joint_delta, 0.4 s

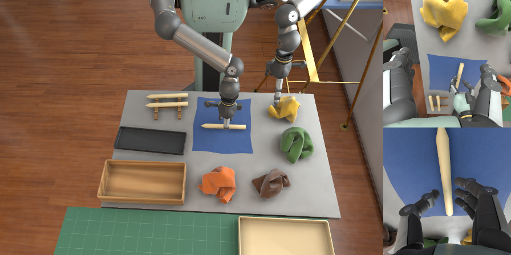R joints 107 -6 -116 70 -69 25 -12, 566 63 827, 0 0 -100, -100 2 0, 28, tips 0 -24 145, 23 22 147, 0 22 147, -23 22 147. L joints 144 39 -133 114 -70 33 -25, 483 253 975, 1 0 -100, 100 0 1, 126, tips 0 76 145, 23 -74 147, 0 -74 147, -23 -74 147. Torso joints 608. Base. Camera 1269 -16 1870, -54 -6 -84, -5 100 -4

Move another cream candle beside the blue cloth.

R529598526636489468514501t500500500i500500501m500501501r500500500
